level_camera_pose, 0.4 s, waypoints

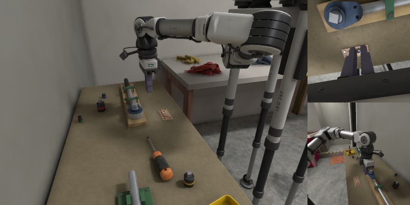R -29 279 698, 0 100 0, -23 0 97, 9. Camera 392, -2 44 90, 100 4 0
R493570425500600500477500597009

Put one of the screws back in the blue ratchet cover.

R479577424500600500477500597007
